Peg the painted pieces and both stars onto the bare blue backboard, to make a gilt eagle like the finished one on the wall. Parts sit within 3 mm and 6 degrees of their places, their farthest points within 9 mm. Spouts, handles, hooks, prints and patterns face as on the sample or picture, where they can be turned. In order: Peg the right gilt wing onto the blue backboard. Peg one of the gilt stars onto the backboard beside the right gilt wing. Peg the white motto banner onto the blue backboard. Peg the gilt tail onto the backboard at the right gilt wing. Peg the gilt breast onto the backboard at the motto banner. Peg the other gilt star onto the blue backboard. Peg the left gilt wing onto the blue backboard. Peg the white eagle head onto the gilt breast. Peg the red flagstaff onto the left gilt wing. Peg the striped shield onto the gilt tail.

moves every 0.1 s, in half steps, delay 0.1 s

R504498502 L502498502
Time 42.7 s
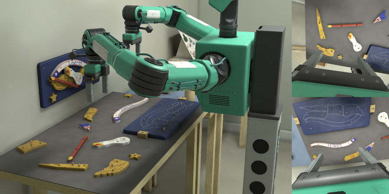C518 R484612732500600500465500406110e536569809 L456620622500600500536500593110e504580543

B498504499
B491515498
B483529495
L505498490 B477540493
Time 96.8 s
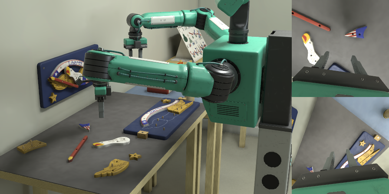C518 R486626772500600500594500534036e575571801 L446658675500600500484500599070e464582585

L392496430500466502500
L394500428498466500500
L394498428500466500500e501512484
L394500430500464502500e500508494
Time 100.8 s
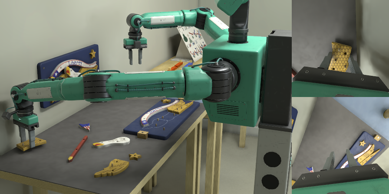C518 R486626772500600500594500534036e575570801 L382671637500600500425500566051e462599590

L546414524500526500500
L578434542500544500500
L603464554500558498500e509464461
L613486561500564498500e508476471
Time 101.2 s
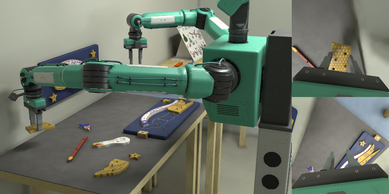C518 R486626772500600500594500534036e575570801 L396657645499600500447500585051e463588581

L618498565500568498500e507484481
L618500565502568498500
L616498565502568498500
L616498565500568498500
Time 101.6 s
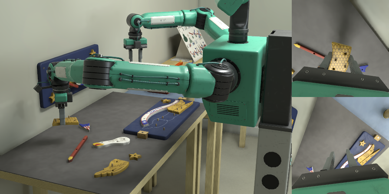C518 R486626772500600500594500534036e575570801 L420657658499600500493500600051e464585577

L618500565500568498500e496496524
L618500565500566498500e496490530
L615498563502566500500e495494537
L615498563502566500500e494498547
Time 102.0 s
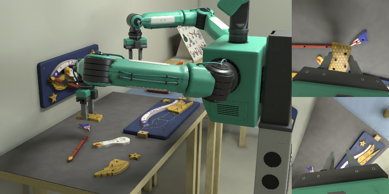C518 R486626772500600500594500534036e575571801 L444657672499600500542500591051e464583582

L615498561500566498500e494498551
L615498563500566498500e495498561
L616498565500568500500
L613498563500568500500
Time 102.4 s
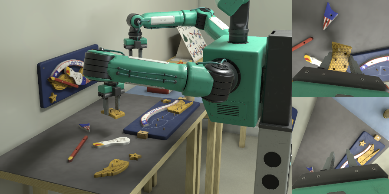C518 R486626772500600500594500534036e575571801 L469657685499600500580501560051e463582594

L613498561500566498500
L613498561502566498500e505504584
L615500561502566500500e509502590
L615498563502566500500e516502597
